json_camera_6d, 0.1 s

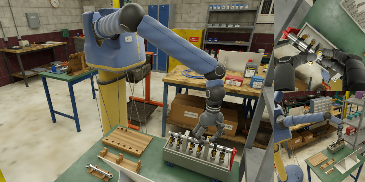R 350 251 869, 3 92 40, -99 8 -11, 12, tips 0 -18 158, 15 17 160, -15 17 160. Camera 763, -2 -91 -41
{"arm": {"position": [0.350, 0.251, 0.869], "rotation": [0.137, 0.395, -0.909, -0.990, 0.080, -0.115], "gripper": 0.012, "thumb": [0.000, -0.018, 0.158], "index": [0.015, 0.017, 0.160], "middle": [-0.015, 0.017, 0.160]}}

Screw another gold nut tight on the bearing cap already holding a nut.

{"arm": {"position": [0.346, 0.250, 0.868], "rotation": [0.570, 0.319, -0.757, -0.821, 0.253, -0.512], "gripper": 0.006, "thumb": [0.000, -0.014, 0.158], "index": [0.015, 0.012, 0.160], "middle": [-0.015, 0.013, 0.160]}}
